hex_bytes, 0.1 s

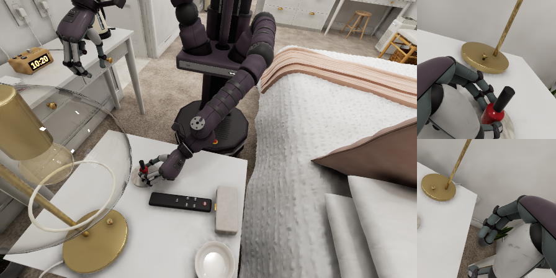R -321 310 543, 0 100 0, -42 0 -91, 45, tips 15 12 140, 24 71 140, 6 72 141, -9 32 70, -22 32 62. L -178 601 372, -84 54 6, 8 2 100, 22, tips 15 -20 140, 25 -58 141, 5 -57 140, -9 -36 58, -23 -36 51. Camera 1298, 6 74 67, 100 -8 0

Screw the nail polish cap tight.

8008008008008008009BA8008008008008008008008008008008008008008008007F580280B800800800EE8800800800800800800800800800800800800800800800
